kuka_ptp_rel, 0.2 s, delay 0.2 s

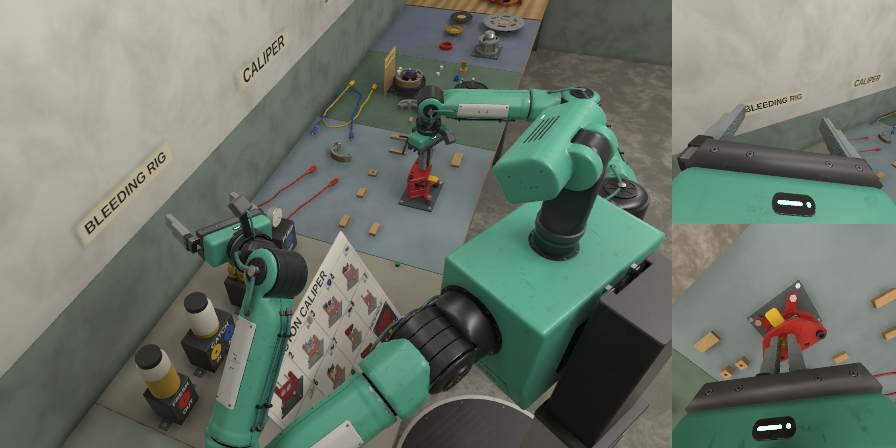R joints 86 48 -86 95 -93 91 -138, 621 -274 120, 0 0 -100, -10 100 0, 12. L joints 9 74 45 142 57 -77 -150, 444 438 499, 99 9 -7, 7 -97 -22, 110. Torso joints 633. Base. Camera -224 613 1099, 59 -39 -71, -60 -80 -6

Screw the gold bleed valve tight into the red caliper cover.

R: PTP_REL {A1 -0.57, A2 -0.09, A3 0.79, A4 -0.05, A5 -0.38, A6 0.52, A7 25.56}
R: GRIP(8.4)
